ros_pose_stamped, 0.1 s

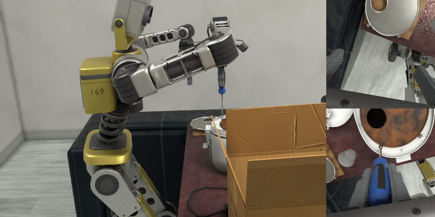R 375 32 320, 1 3 -100, -21 -98 -3, 24. L 287 391 241, 0 0 -100, 0 -100 0, 110. Base. Camera 97 -1621 817, 3 94 -33, 100 -6 -7
right_pose: {position: {x: 0.3750, y: 0.0320, z: 0.3204}, orientation: {x: -0.994, y: 0.104, z: -0.001, w: 0.013}}
right_gripper: {position: 0.0239}
left_pose: {position: {x: 0.2870, y: 0.3906, z: 0.2413}, orientation: {x: 1.000, y: 0.001, z: 0.001, w: 0.000}}
left_gripper: {position: 0.1100}
base: {forward: 0.0000, left: 0.0000, turn_left: 0.000}

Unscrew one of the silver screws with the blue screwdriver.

right_pose: {position: {x: 0.3771, y: 0.0317, z: 0.3163}, orientation: {x: -0.990, y: -0.140, z: 0.002, w: 0.013}}
right_gripper: {position: 0.0000}
left_pose: {position: {x: 0.2874, y: 0.3906, z: 0.2409}, orientation: {x: 1.000, y: 0.001, z: 0.000, w: 0.000}}
